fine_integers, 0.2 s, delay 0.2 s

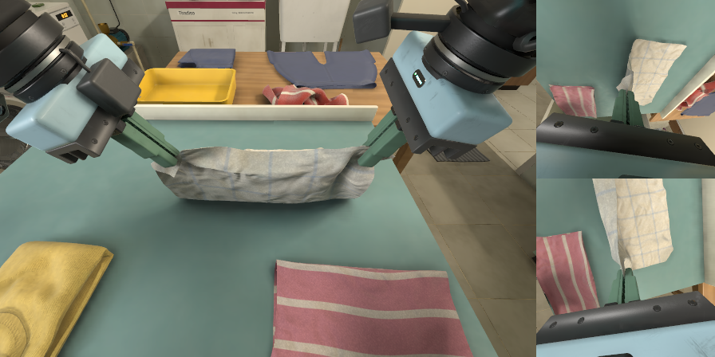R 450 -130 959, 19 21 -96, 98 0 20, 2. L 449 132 959, 18 -40 -90, 97 -8 23, 2. Base. Head 0 48. Camera 240 0 1147, 67 0 -74, 0 -100 0
45047,-13013,95857,-21677,-22115,-4569,176,44904,13150,95902,20332,17862,-1828,177,0,0,0,5,8391

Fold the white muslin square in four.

48144,-13083,94958,-21515,-21776,-3580,0,48065,13235,95008,21110,17763,-2140,0,-4,0,0,5,8395
